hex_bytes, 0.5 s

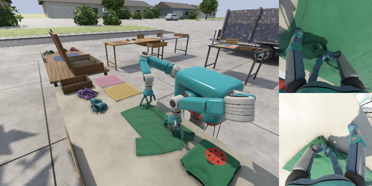R 68 604 930, 0 100 -1, 57 -1 -82, 0, tips 0 -3 122, 76 0 122, 0 10 123, -76 0 122. L 211 617 620, 1 100 0, -82 1 -58, 0, tips 0 4 122, 76 0 122, 0 -8 123, -75 0 122. Base. Camera 640, 0 49 87, 100 1 0

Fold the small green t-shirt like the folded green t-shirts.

7217EB836800800800FFF800800800800800800800800800800800800800800800800800800FFF800800800800800800800800800800800800800800800
